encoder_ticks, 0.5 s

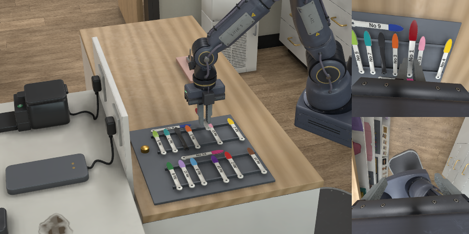R joints -30 -13 4 114 -16 90 53, 251 -169 281, 0 0 -100, -31 -95 0, 110. L joints 36 11 -17 107 -12 47 -79, 274 514 65, 0 0 -100, -54 -84 0, 11. Torso joints 495. Base. Camera -667 1671 1000, 57 -63 -53, -75 -66 -2
1704,1903,2088,3343,1871,3075,2651,110,2463,2178,1856,3266,1914,2579,1154,11,495,0,0,2048

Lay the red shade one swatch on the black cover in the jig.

1704,1903,2088,3343,1871,3075,2650,110,2284,2189,1919,3263,1840,2639,1430,8,495,0,0,2048
